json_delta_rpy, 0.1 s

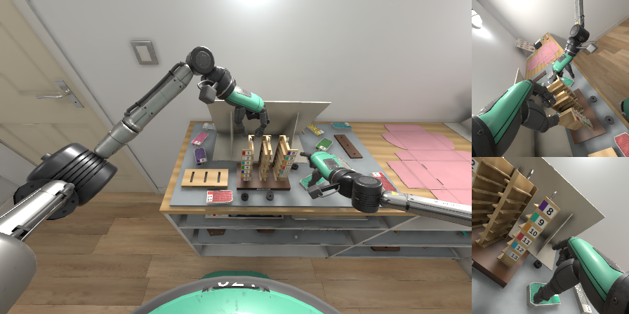R 449 -252 94, 42 5 -91, 90 12 42, 72, tips 15 -12 123, 15 105 124, 6 44 76, -10 40 68, -22 39 63. L 471 -46 244, 1 -11 -99, -5 99 -11, 23, tips 15 -28 125, 24 -66 126, 7 -65 126, -10 -40 66, -21 -39 59. Base. Head 0 45. Camera 100 0 539, 67 0 -74, 0 -100 0

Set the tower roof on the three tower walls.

{"right": {"position": {"x": 0.1, "y": -1.1, "z": -0.2}, "rotation": {"roll": 0.0, "pitch": 0.0, "yaw": -0.5}, "grip": 0.74, "little": {"little_x": 0.0, "little_y": 0.2, "little_z": -1.2}}, "left": {"position": {"x": 0.1, "y": 1.4, "z": 0.8}, "rotation": {"roll": 0.0, "pitch": -0.2, "yaw": 0.2}}}
